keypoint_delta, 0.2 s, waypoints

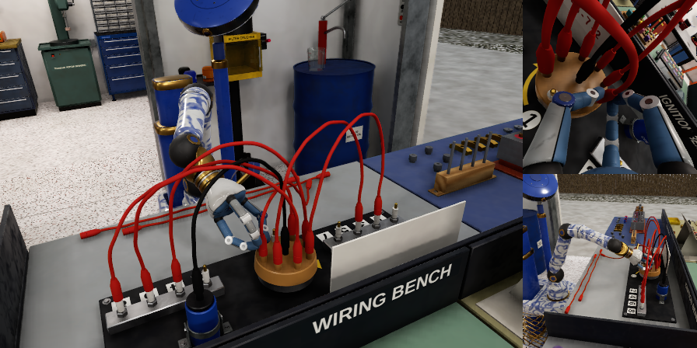R -25 461 627, 60 53 -59, -64 -13 -76, 9, tips 0 -17 145, 5 9 142, -6 8 143. Base. Camera 592, -2 45 89, 100 4 0

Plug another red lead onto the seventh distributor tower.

R500499497507504511492501493t500529482i476480476m525481475 B500500500
